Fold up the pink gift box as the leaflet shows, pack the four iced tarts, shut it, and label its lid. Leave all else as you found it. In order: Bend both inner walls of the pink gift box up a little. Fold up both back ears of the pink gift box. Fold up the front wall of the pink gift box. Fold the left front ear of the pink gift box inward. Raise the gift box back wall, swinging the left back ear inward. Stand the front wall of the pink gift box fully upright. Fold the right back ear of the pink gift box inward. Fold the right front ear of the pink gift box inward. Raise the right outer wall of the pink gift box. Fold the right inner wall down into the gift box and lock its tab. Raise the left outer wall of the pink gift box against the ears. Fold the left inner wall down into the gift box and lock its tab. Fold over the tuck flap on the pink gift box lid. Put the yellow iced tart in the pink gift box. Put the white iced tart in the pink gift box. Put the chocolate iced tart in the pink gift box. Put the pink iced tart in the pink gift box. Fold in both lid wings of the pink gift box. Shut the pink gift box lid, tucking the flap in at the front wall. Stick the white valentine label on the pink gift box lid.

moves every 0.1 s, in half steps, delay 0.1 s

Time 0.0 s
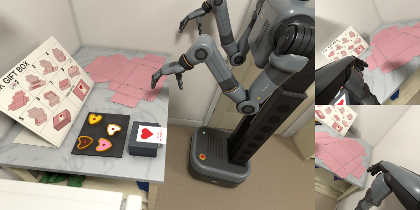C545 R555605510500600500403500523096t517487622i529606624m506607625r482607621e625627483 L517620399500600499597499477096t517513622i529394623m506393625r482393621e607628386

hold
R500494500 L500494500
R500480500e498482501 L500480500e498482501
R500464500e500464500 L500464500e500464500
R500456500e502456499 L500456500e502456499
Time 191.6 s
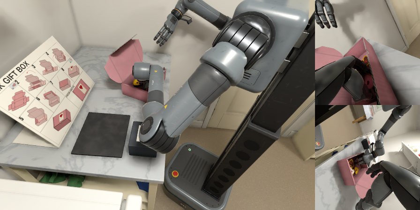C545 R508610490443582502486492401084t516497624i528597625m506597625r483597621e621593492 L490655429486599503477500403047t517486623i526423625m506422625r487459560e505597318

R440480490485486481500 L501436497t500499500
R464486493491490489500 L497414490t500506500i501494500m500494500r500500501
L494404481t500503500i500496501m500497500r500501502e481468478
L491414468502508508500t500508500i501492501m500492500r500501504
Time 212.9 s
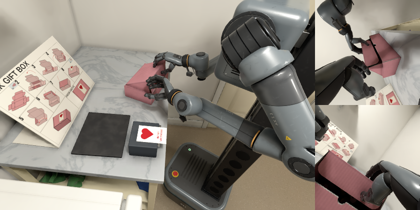C545 R509631444444581519426441532037t516522623i526574625m506575624r485579621e628603478 L497625394411537527476514404035t517479624i526427625m506427625r485427621e592586297

R515516494490500474500t501500500i500501500r500501500
R515514494491500475500t500501500i500499500
R515514494493500479500t501500500i500499500
R515516494493500483500t500498500i500501500m500500499r500503500e496498505
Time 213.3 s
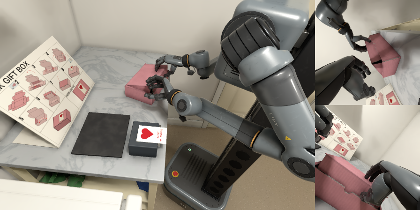C545 R513635443458590514418456535040t516521623i526576625m506578625r484579621e629604477 L497625394411537527476514404035t517479624i526427625m506427625r485427621e592586297

R511518496495500487500t500493500i501506499m500504499r500505500
R508518498495500491500t500496500i500503499m500501499r500501500
R506520499496500493500t500493500i501506500m500504500r500503500
R506522499t500496500i500502500m500501500r500501500
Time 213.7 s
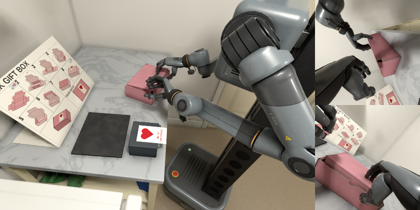C545 R516638441467594510414465537048t516517623i527580624m506582624r484583621e628604478 L497625394411537527476514404035t517479624i526427625m506427625r485427621e592586297

R503522498498500497500t500495500i500503500m500502500
R502522499498500497500i500501500r500499500
R500514500r500499500
Rm500499501
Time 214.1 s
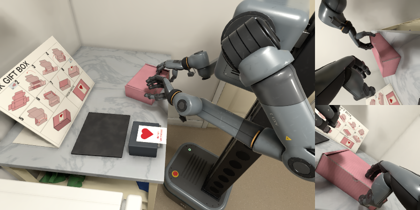C545 R517642441469595509413468537056t516512623i527583624m506586623r484584621e629604477 L497625394411537527476514404035t517479624i526427625m506427625r485427621e592586297

Rt500499500
Rm500497502
hold
Rm500497502
R498504501t500501500i500498500m500497501r500499500
R502470499499498498500t501503500m500499500
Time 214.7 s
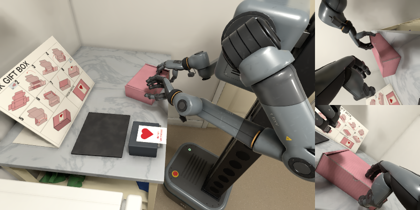C545 R517642441468594509413467537057t516511623i527583625m506586624r484583621e629604477 L497625393411537527476514404035t517479624i526427625m506427625r485427621e592586297

R503436496500492500500t501508500i500495500m500498500r500498500e496486521
R498432501501480497500t501517498i499491499m500496499
R496452509503470494500t501517498i499490499m500495499r500497500
R494466517505466493500t500496500i500501500m500496500
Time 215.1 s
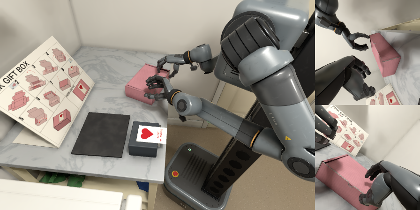C545 R517632441469595507410468530046t517518623i526578624m506584625r484582621e628601481 L497625394411537527476514404035t517479624i526427625m506427625r485427621e592586297

R493474520505464493500t499491502i500503501m500497501r500497500
R489480522505464493500t499489502m500498501
R490484524505464493500t500497500i500500501m500498500r500498500
R489488525505464493500i500499500m500498500r500498500
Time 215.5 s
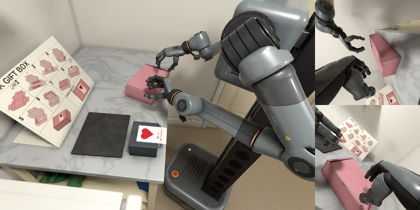C545 R515627445473596503404473504045t517517624i526578625m506579625r485579621e627590493 L497625394411537527476514404035t517479624i526427625m506427625r485427621e592585297

R487492526504464491500t500503500i500497500m500497500r500498500
R485496527504464491500t500506500m500498500r500497500e473422547
R485498527502464492500t500501501i500497500m500498500r500498500
R483498528505464493500t500503500i500497500m500498500r500497500
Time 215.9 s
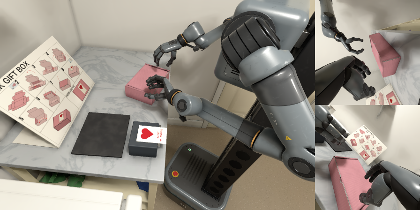C545 R513625450478598500405479477041t517518623i526575625m506576625r485576621e622574504 L497625394411537527476514404035t517479624i526427625m506427625r485427621e592586297

R481498527505464493500t501510498i499493499m500495499r500496500
R479500528504464491500t500501500i500499500m500499500
R478500531504464491500t500507499i500495499m500497499r500497500
R476500534504466491500t499498501i500500501m500498500
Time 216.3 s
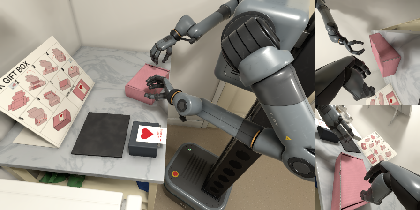C545 R509625456484599498414485452030t517525623i526570624m506573624r485572621e614559510 L497625394411537527476514404035t517479624i526427625m506427625r485427621e592586297

R474498535504466491500t500503500i500498500m500499500r500497500
R473498533504464491500t501511498i499494499m500496500
R473498533504464491500t500502500i500497500r500496500
R471498534504464491500t500502500i500497500m500499500e449496494
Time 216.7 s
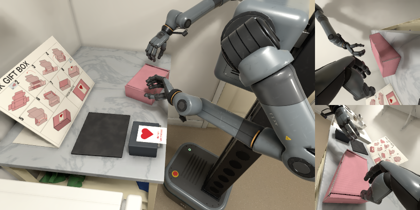C545 R504625464490599498428492431026t517527623i525568624m506571624r485569621e602546512 L497625394411537527476514404035t517479624i526427625m506427625r485427621e592586297

R469498535504462491500t500507498i500495499m500498499r500497500e445504492
R466500537504462491500t500499501i500499500m500497501
R468500536503466494500t500505499i500496499m500498500
R480496522503480496500t499495502i500502501m500500501
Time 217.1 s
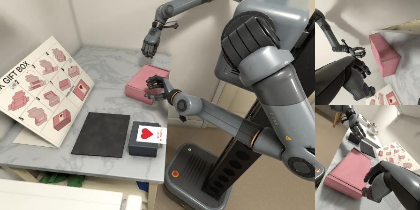C545 R497625472496600500450498414015t517534622i525563624m506568624r486566621e590547510 L497625394411537527476514404035t517479624i526427625m506427625r485427621e592586297

R495500507m500498500
Rt500496501
R502500499500500500500m500498500
hold
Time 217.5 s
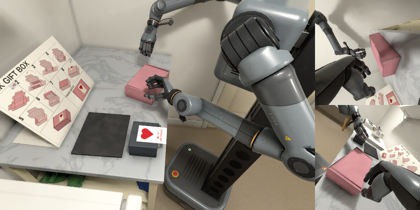C545 R494624475498600500458499409019t516529624i525564625m506566625r486566621e586548509 L497625394411537527476514404035t517479624i526427625m506427625r485427621e592586297

hold
R501502502 L497500502 B500500501
R500500504 L497500504500502500500 B499500502
R498500505 L498500505 B498500504
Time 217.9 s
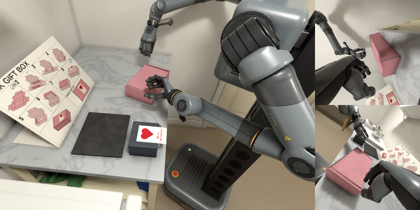C545 R494624475498600500458499409020t517529624i525564625m506565625r486566621e586549509 L496625394411537527476514404035t517479624i526427625m506427625r485427621e591586297

R498500505 L496500505 B497500506
R497500506500502500500 L495500507 B496500508
R497498511 L492500511500502500500 B495500509
R499498514500502500500 L492498514 B494500511
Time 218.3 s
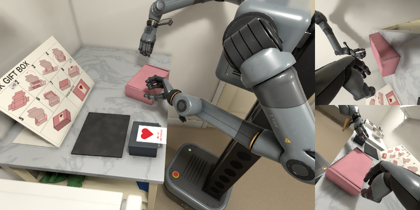C545 R494624474498600500459499409020t517529624i525564625m506565625r486566621e585549508 L496625393411537527477514404035t517479624i526427625m506427625r485427621e592587296

R499500519500504500500 L491498517500504500500 B493500512
R500500521500504500500 L490500519500504500500 B493500513
R501498522500504500500 L488500523500504500500 B492500514
R501498527500504500500 L487500526500506500500 B491500515
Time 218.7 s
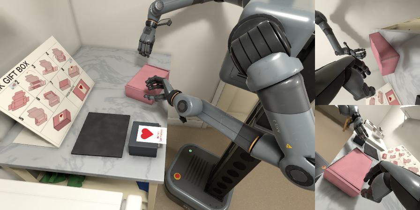C545 R493624473498600500460499409020t517529624i525564625m506565625r486566621e584549506 L496625392411537526478514404035t517479624i526427625m506427625r485427621e592591294

R500500530500506500500 L486500528500506500500 B490500517
R501500531500506500500 L486500528500506500500 B490500518
R502500533500506500500 L485498531500506500500 B489500519
R502500536502508499500 L483500535500506500500 B489500520
